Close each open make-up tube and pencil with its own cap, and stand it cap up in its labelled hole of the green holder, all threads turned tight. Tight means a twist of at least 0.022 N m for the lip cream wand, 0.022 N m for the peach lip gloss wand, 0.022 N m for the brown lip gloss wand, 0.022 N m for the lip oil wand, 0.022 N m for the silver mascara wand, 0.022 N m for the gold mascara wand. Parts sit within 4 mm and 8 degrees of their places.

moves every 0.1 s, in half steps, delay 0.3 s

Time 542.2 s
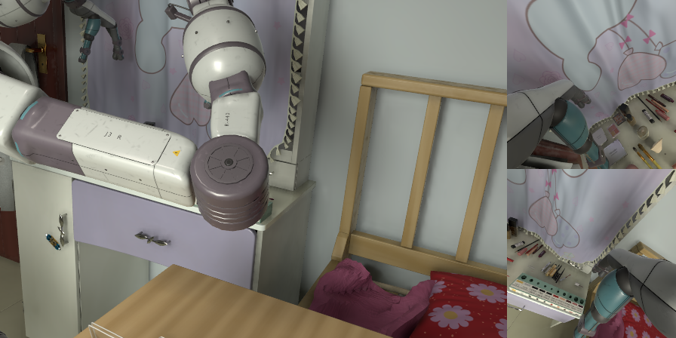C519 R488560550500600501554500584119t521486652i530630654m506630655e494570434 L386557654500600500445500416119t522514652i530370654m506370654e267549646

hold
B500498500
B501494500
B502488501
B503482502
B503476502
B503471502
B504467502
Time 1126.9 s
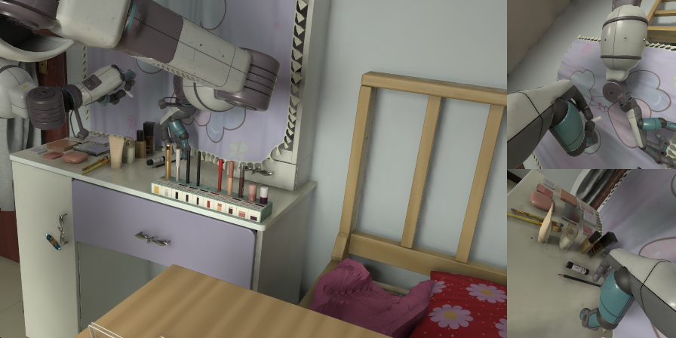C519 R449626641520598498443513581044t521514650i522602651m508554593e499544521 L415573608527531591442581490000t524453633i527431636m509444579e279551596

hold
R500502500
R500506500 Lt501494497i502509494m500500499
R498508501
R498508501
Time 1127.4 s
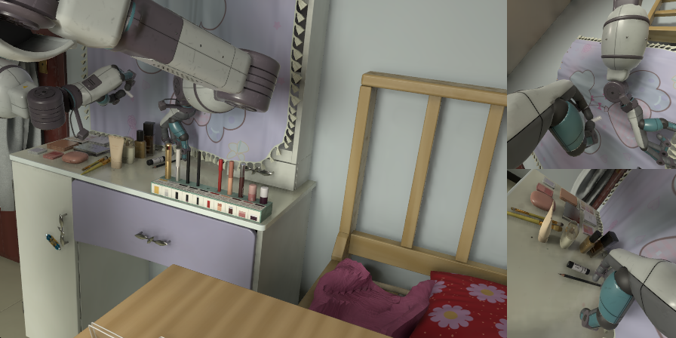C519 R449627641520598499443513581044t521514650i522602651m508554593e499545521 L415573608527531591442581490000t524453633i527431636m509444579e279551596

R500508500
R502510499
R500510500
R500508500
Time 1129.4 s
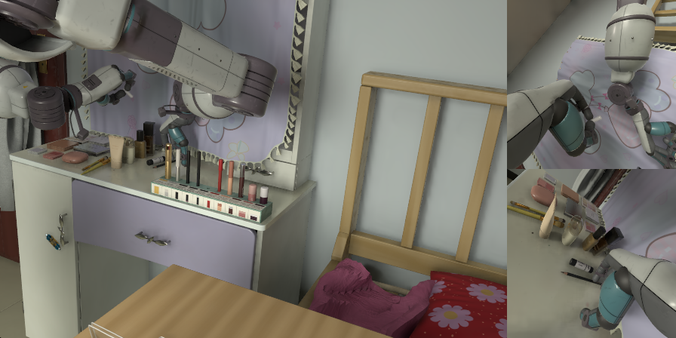C519 R449631641520598499443513581044t521514650i521602651m508554593e497547521 L415573608527531591442581490000t524454633i527431635m509444578e279551596

R506502489
R509502485
R511502480i501501499
R514502476
R515502476
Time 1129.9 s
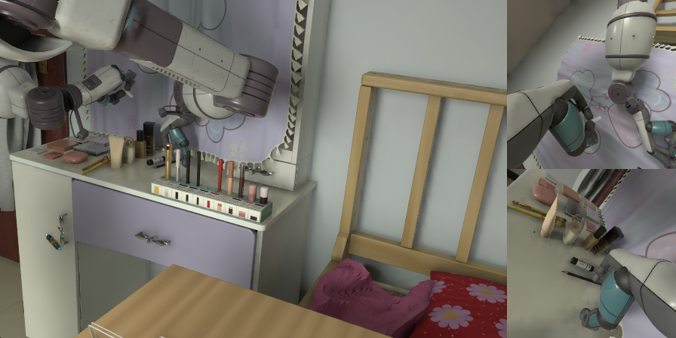C519 R449631640520598499443512581044t521514650i521602651m508554593e498548520 L415573608527531591442581490000t524454633i527431635m509444578e279551596

R514500476
R513500481
R509500485i500500501
R505500491t499500500
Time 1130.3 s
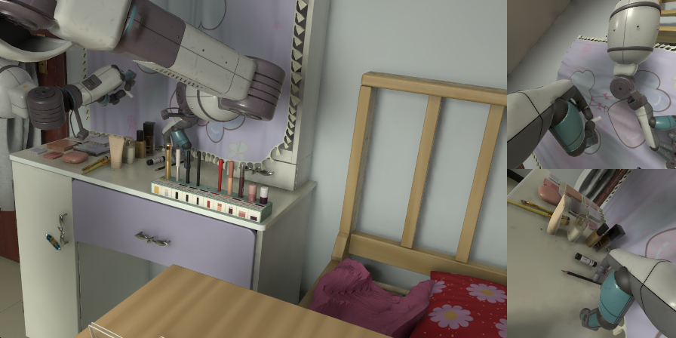C519 R452631635520598499443512581044t521514650i522603650m508554593e502548516 L415573608527531591442581490000t524454633i527431635m509444578e279551596

hold
Ri500499500 Lt501494499i502510494
Rt499500500
R502498499
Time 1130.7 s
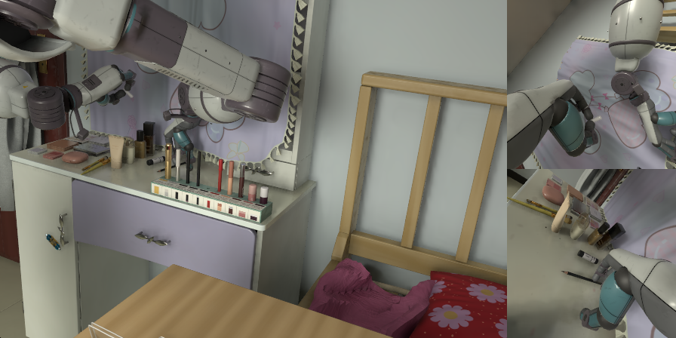C519 R454631632520598499443512581044t521514650i522603651m508554593e504548513 L415573608527531591442581490000t524454633i527431635m509444578e279551596

R502494499
R502492499
R500492500
hold
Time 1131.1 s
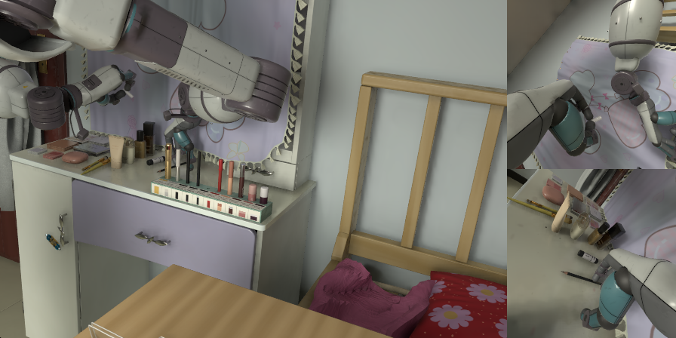C519 R454631632520598499443513581044t520514650i522602651m508554593e504548513 L415573608527531591442581490000t525454634i527431635m509444578e279551596

R498498501
hold
hold
hold
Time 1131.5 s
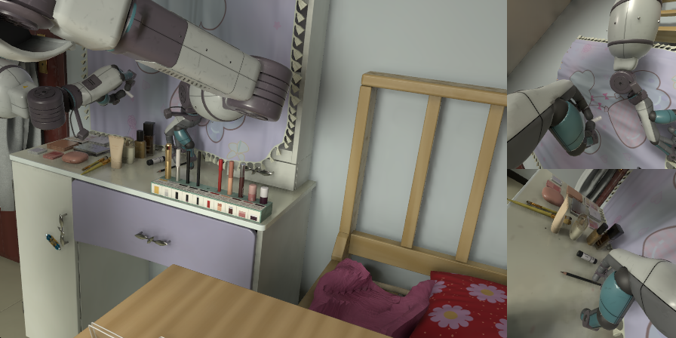C519 R454630632520598499443513581044t520514650i522602651m508554593e505547512 L415573608527531591442581490000t525454634i527431635m509444578e279551596

R498500501500498500500t502503495i501496494
R496500502501496502500t504508488i502493489
R495500502502492504500t504511484i503491485
R493502503502490505500t502511488i502491490
R489502505502488505500t501510494i502491495
R487502506503488507500t500509498i501490499
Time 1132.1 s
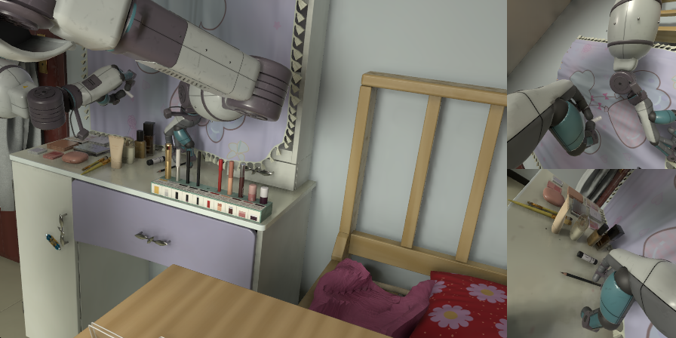C519 R453630633520598499442512580038t522518645i523597645m508554593e505547513 L415573608527531591442581490000t525454634i527431635m509444578e279551596

R487502506505486507500i501490500
R487502506505486507500i500495500
R487502506504486505500t500504500i500495500e493502505
R488502508502486505500t500506500i500496500e493502505
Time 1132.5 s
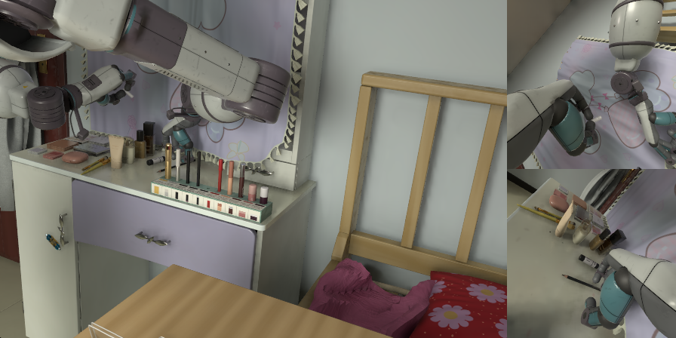C519 R451630633516599502436509576021t524529633i525587635m508554593e504549513 L415573608527531591442581490000t525454634i527431635m509444578e279551596

R487502506502486505500t500498500i500496499m500500499
R486506504502488505500t500497500i500499500m501500500
R491502504504490505500t500499500i500499500
Rt500503500
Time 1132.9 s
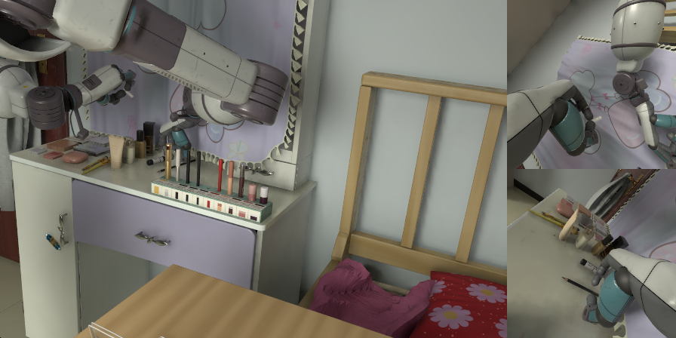C519 R449630635511599507428504569009t524537633i526578636m508554593e503549513 L415573608527531591442581490000t525454634i527431635m509444578e279551596

R498504501t500504500
R498502501t500501500i500499500m499500500
R498504501t501503499i501496498m499500498
Rt500501500i500500499m499500500
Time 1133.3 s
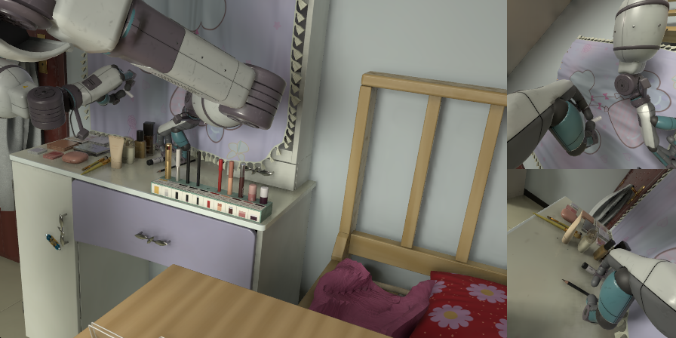C519 R446631636508599509423500564009t524536633i526577636m509554593e502552513 L415573608527531591442581490000t525454634i527431635m509444578e279551596

R500502500i500500499
Rt500501501i500502501m500500501
Ri500501501
R500500500500498500500
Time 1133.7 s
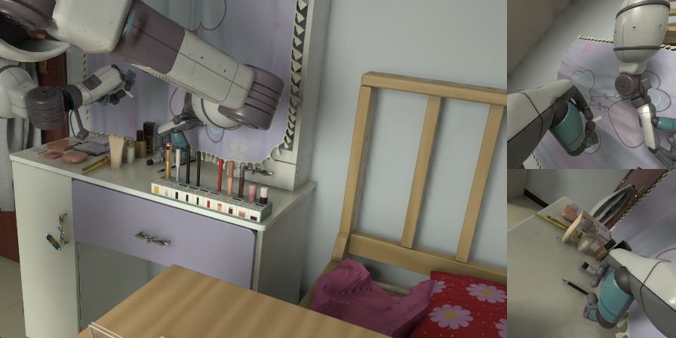C519 R446632636508599509423500564005t524539633i527575634m508554592e501552513 L415573608527531591442581490000t525454634i527431635m509444578e279551596

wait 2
R500502500
R502504499
R502506499
R502508499
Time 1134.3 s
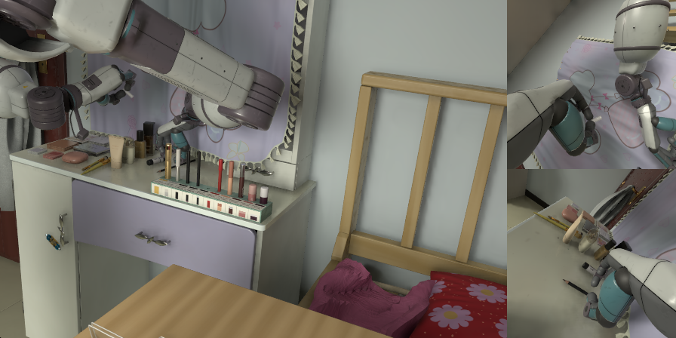C519 R446632636507599509423500563005t525540634i527576635m508554593e501552513 L415573608527531591442581490000t525454634i527431635m509444578e279551596

R500510500
R500510500
R500510500
R500508500
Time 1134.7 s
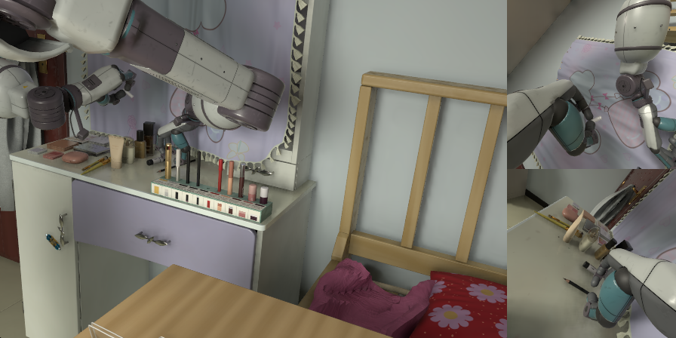C519 R446633636507599509422500563005t525540634i527576635m508554593e501553513 L415573608527531591442581490000t525454634i527431635m509444578e279551596

R500510500
R501508502
R500510500
R500506500
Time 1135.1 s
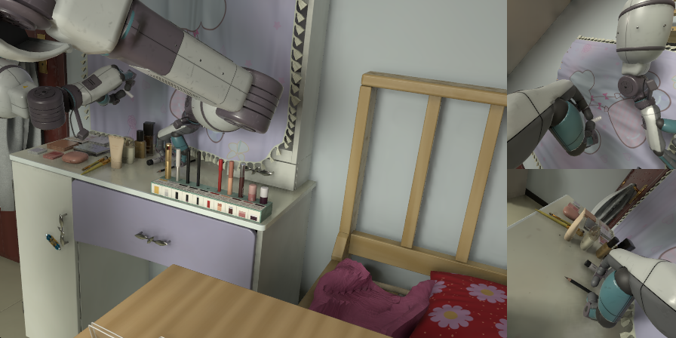C519 R446635636507599509422500563005t525540634i527576635m508554593e500554513 L415573608527531591442581490000t525454634i527431635m509444578e279551596

R500506500
R501504502
R500504500
R500504500
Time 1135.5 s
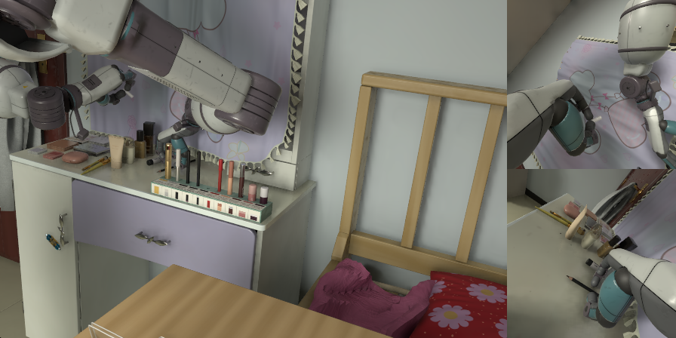C519 R446636636507599509423500563005t525540634i527576635m508554593e500555513 L415573608527531591442581490000t525454634i527431635m509444578e279551596

hold
hold
R500500500
hold
Ri499501501
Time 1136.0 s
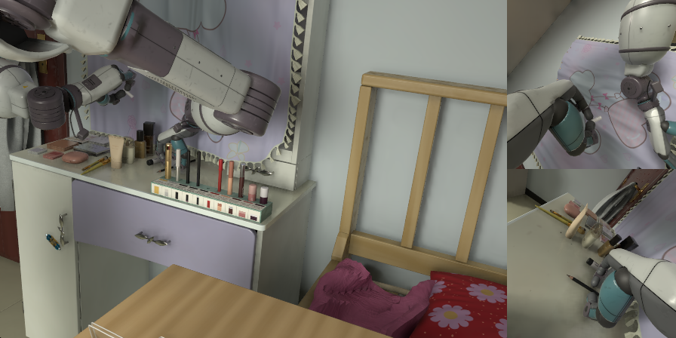C519 R446637636507599509422500563005t525540634i527576635m508554593e499555513 L415573608527531591442581490000t525454634i527431635m509444578e279551596

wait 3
Rt500503500i500498500
Rt500505500i501495500
hold
Rt500504500i501495500
Rt499503500i500495500
Rt499503499i500495500
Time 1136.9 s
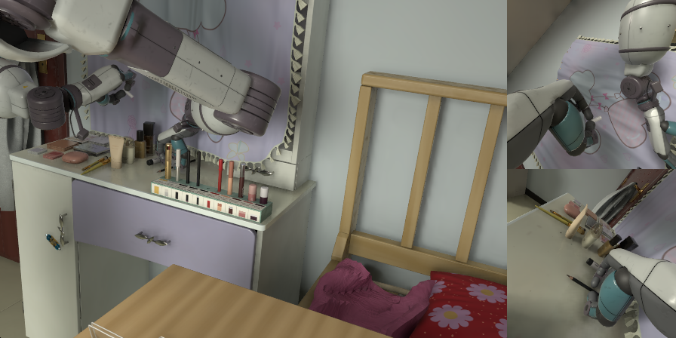C519 R446637636507599509422500563002t525542634i527575635m508554593e499555513 L415573608527531591442581490000t525454634i527431635m509444578e279551596

Rt499504499i500495500
R500502500t500500499i500499500
Rt501503498i501497498m500500499
Rt502506496i501494496m500499496
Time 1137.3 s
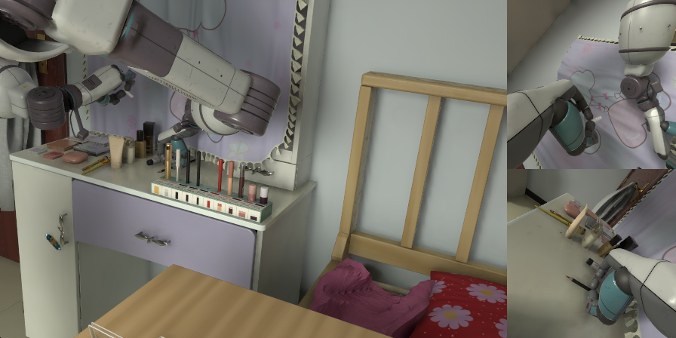C519 R446637636507599509423500563000t524546634i527568635m508554593e499555513 L415573608527531591442581490000t525454634i527431635m509444578e279551596

Rt502508496i502493496
Ri501493496m500500496
Ri501492496m501500496
Rt501508496m501500496
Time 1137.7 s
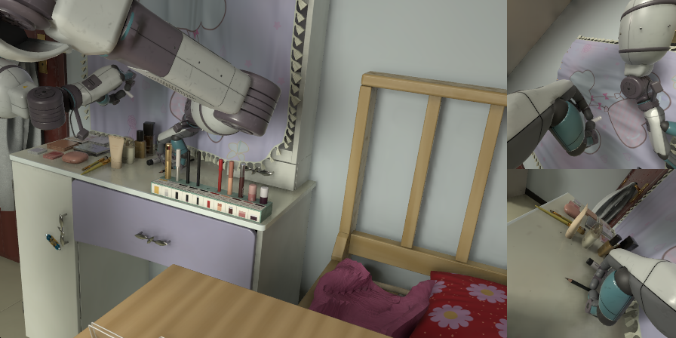C519 R446637636507599509423500563000t524546633i527568635m508554590e499555513 L415573608527531591442581490000t525454634i527431635m509444578e279551596

Rm500500496
hold
R498498496m500500496
R494494492501502502500
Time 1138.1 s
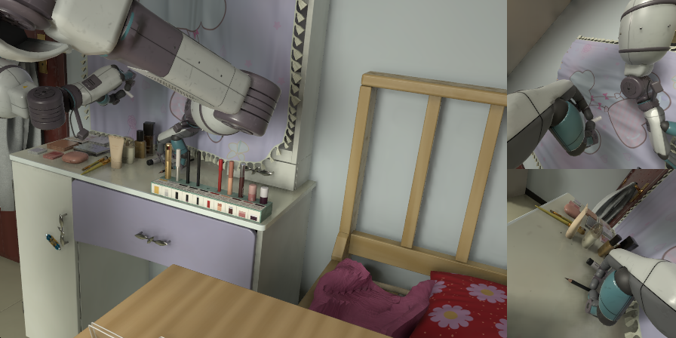C519 R446637636507599509422500563000t524546633i527568635m509554585e499555513 L415573608527531591442581490000t525454634i527431635m509444578e279551596

R495482483498506505500m500500497
R499470472494512511500m500501498
R514464463490518517500
R527464457488524523500
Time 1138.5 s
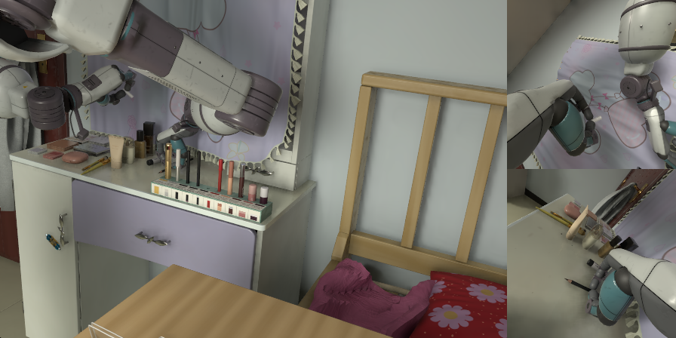C519 R445637635507599509423499564000t523546633i527568636m509554581e500555513 L415573608527531591442581490000t525454634i527431635m509444578e279551596

R538466457485528526500m500501499 L510502498499498503500
R540466458482528528500e538492448 L522504495498494505500
R540470458481528526500e535488451 L548508490497488508500
R543468459481528526500e534488452 L574512485494482511500
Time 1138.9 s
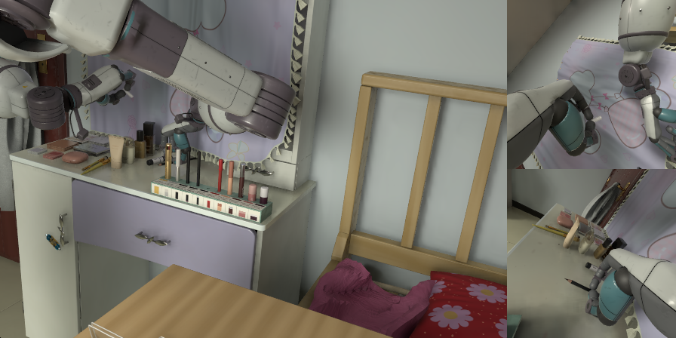C519 R447630628498600503431496572000t523546633i527568636m509555580e506554506 L415573608528531591442581490000t525454634i527431635m509444578e278551596

R541468460478528525500 L599514480492478517500
R543470459476528524500 L611518475489476520500e668564504
R542468457475528522500 L615522473489474520500e677558494
R542466457475528522500 L614522476489474520500e676550483
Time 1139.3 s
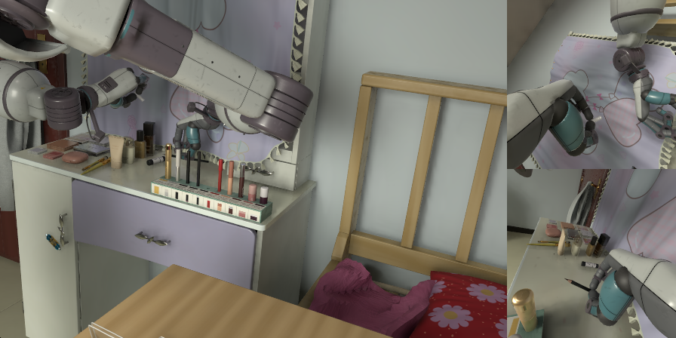C519 R456622618477597493450495587000t523546633i527568636m509556579e513552495 L425575606517535592438577483000t525454634i527431635m509444578e291558598

R540468458475526522500 L601526477490478517500
R539468459472524521500 L583526481492484512500e607556455
R540466458471524519500 L555522486494492507500e559550456
R539466459469524518500 L527516492
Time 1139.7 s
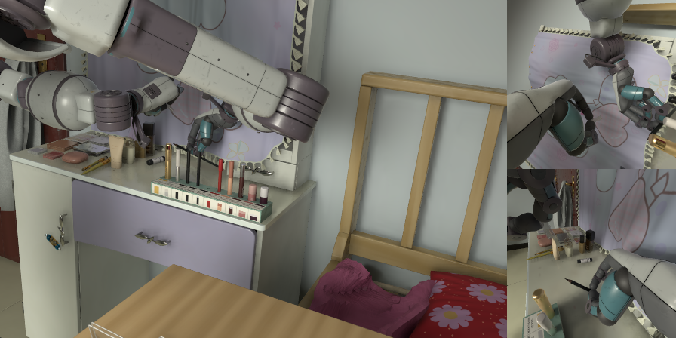C519 R463616609460590483468504595000t523546633i527568636m509556579e519549486 L447580602496542591432566466000t525454634i527431635m509444578e325569597

R537470460471522517500 L508506499500500500500
R535470465470518516500
R529478472477514512500
R521484482484510509500
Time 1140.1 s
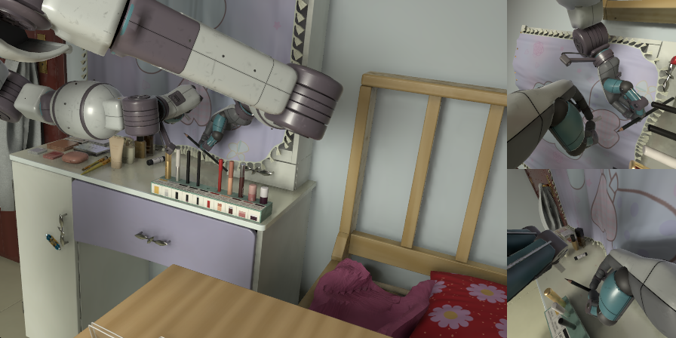C519 R471609600445579474483521596000t523546633i527568636m509556579e524545479 L456583599489544589432561460000t525454634i527431635m509444578e340578590

R510494489491504504500e505488496
hold
hold
hold
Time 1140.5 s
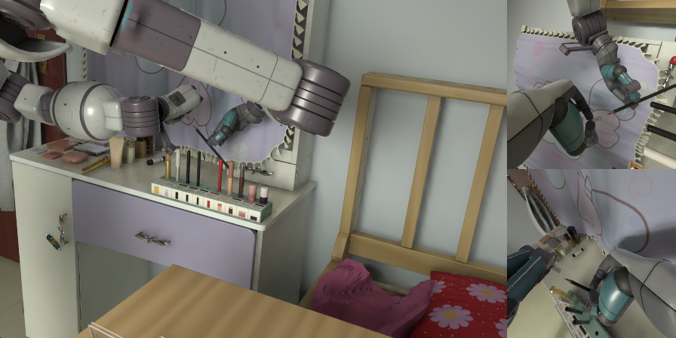C519 R476604595436570469490533594000t523546633i527568636m509556579e526543475 L456584600489544589432562461000t525454634i527431635m509444578e340578590

Rt503508497i502492495
L502500499
L501502497502498499500e502512490
L503502492503498501500t499494498i502510493e504522481
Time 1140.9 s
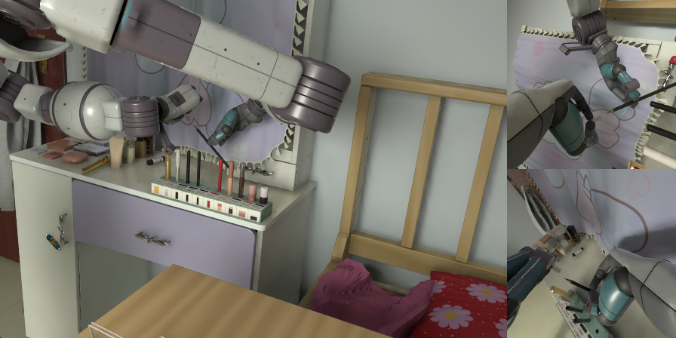C519 R476604595436570468490534594000t523546633i527568636m509556579e526541475 L456584600489544589432562461000t525454634i527431635m509444578e340578590

L506504489504496500500e510530474
L510504487506496499500e514528472
L509508490504496500500e511528471
L508506492504498500500e505522478
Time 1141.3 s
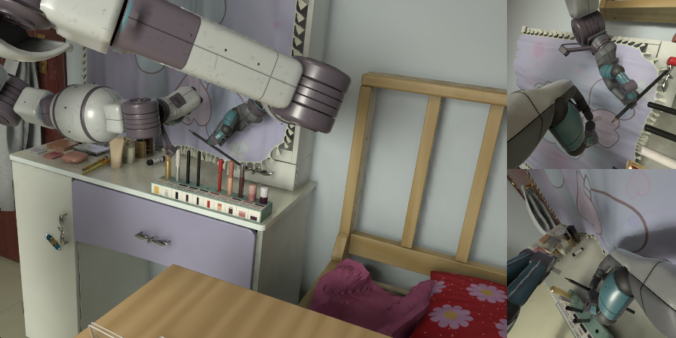C519 R476604595436570468490534594000t525547633i528568635m509556579e526541476 L456584599488544589432562461000t525454634i527431635m509444578e341580588

hold
hold
hold
hold
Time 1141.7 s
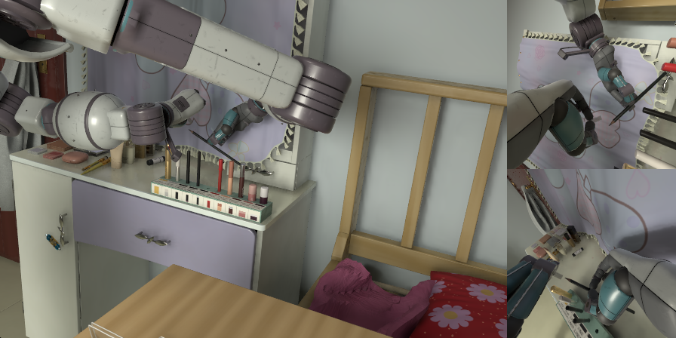C519 R476604595436570468490534594000t525547633i528568635m509556579e526541476 L458585597486541590433563461000t524454634i527431635m509444578e343585583

L498502501499500498500
L496504502499500494500
L493508503499502487500
L488510503497502484500
L486512504498502481500
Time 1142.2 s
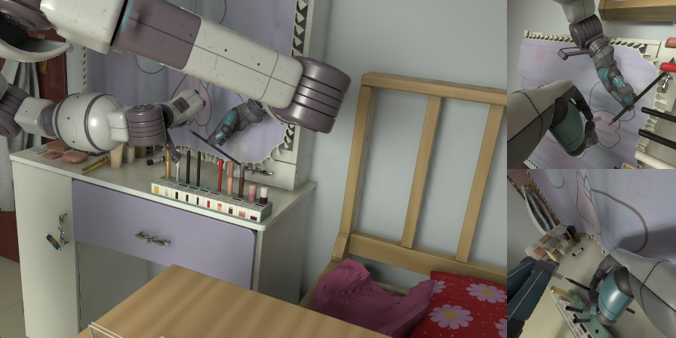C519 R476604595436570468490534594000t525547633i528568635m509556579e526541476 L458585597486540590433564461000t524454634i527431635m509444578e343586583

L486514504497502479500
L487516506497502477500
L485514506497500477500
L487514506497500479500e480506494
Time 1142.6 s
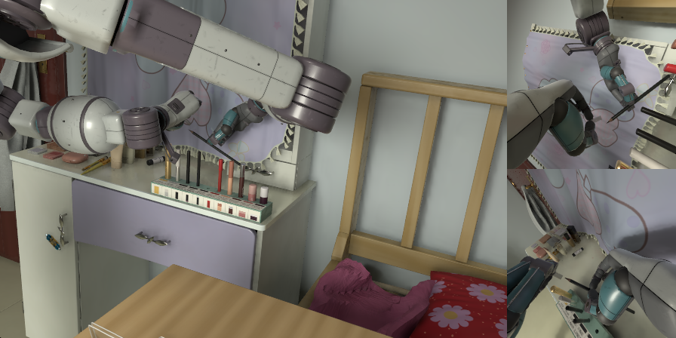C519 R476604595436570468490534594000t525547633i528568635m509556579e526541476 L456587597491543590440570461000t524454634i527431635m509444578e339588581

L491512504497500484500
L495508502497500488500
L496506502499500494500
hold
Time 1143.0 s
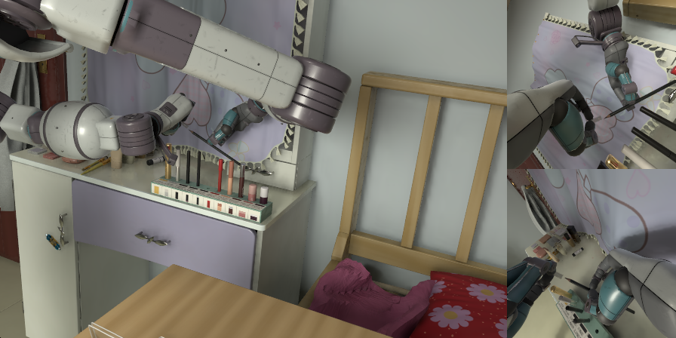C519 R476604595436570468490534594000t525547633i528568635m509556579e526541476 L454590598499546589451577459000t524454634i527431635m509444578e333590580

L500502500500500500500
hold
hold
hold
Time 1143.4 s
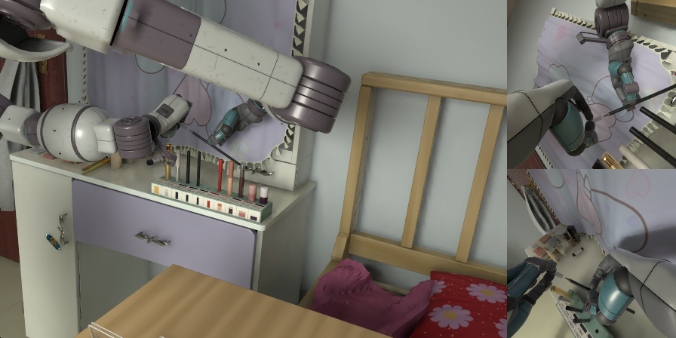C519 R476604595436570468490534594000t525547633i528568635m509556579e526541476 L453591599501547588455579459000t524454634i527431635m509444578e332590579

hold
L503500501
L505502502499502498500
L509504500
L508506499
L510506498
L510506498
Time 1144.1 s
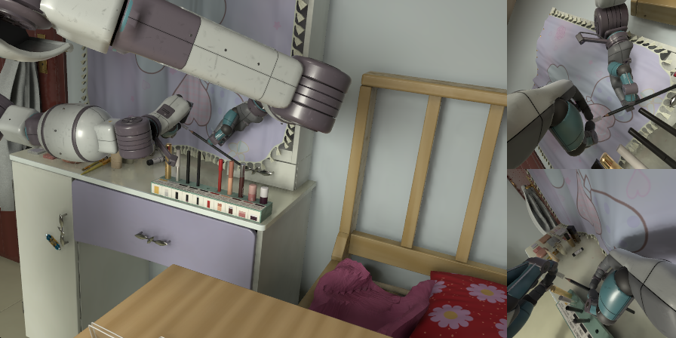C519 R476604595436570468490534594000t525547633i528568635m509556579e526541476 L454591599502547588455579459000t524454634i527431635m509444578e332591579

L510506498
L510506498
L510506498
L511506500
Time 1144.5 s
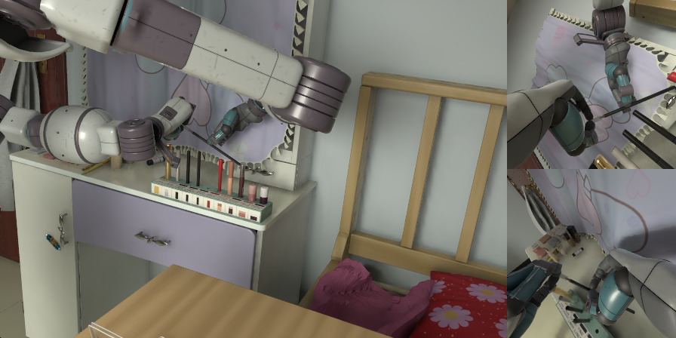C519 R476604595436570468490534594000t525547633i528568635m509556579e526541476 L456593599502547588455579459000t524454634i527431635m509444578e334591578

L509506500
L508504499
L506504499
hold
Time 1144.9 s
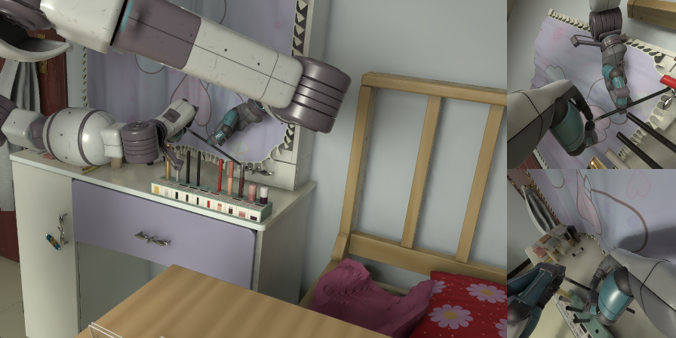C519 R476604595436570468490534594000t525547633i528568635m509556579e526541476 L458594598502547588455579459000t524454634i527431635m509444578e335592577

hold
hold
L502500499501500502500t500497499i501505497
Rt500507497i501491494 Lt500500499i500501500
